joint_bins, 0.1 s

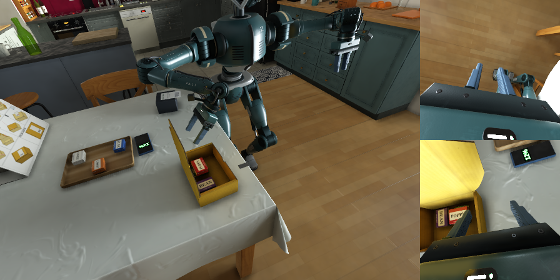R joints 95 63 -106 117 60 -111 139, 404 -409 869, 3 -66 -75, -100 -4 -1, 86. L joints 93 78 -74 122 94 -100 44, 378 337 961, 14 1 -99, -1 -100 -1, 33. Torso joints 302. Base. Camera 1044 -530 1392, -72 22 -66, 36 93 -9

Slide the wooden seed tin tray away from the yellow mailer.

126 139 128 143 125 125 134 200 127 128 127 129 127 129 128 78 130 128 128 128
